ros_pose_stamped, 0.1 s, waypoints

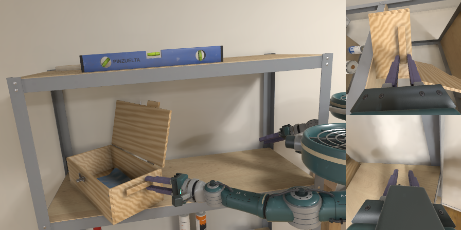R 504 -251 75, 91 -6 -40, -29 -79 -54, 29. L 678 357 95, 99 10 -7, 7 1 100, 21. Camera 121 933 510, 59 -77 -23, -80 -60 -7
right_pose: {position: {x: 0.5045, y: -0.2509, z: 0.0750}, orientation: {x: -0.787, y: 0.284, z: -0.525, w: 0.152}}
right_gripper: {position: 0.0286}
left_pose: {position: {x: 0.6784, y: 0.3571, z: 0.0950}, orientation: {x: 0.491, y: 0.541, z: 0.507, w: 0.458}}
left_gripper: {position: 0.0208}

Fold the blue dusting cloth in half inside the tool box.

right_pose: {position: {x: 0.5053, y: -0.2508, z: 0.0753}, orientation: {x: -0.787, y: 0.284, z: -0.526, w: 0.153}}
left_pose: {position: {x: 0.6837, y: 0.3613, z: 0.0934}, orientation: {x: 0.491, y: 0.547, z: 0.502, w: 0.456}}
left_gripper: {position: 0.0000}
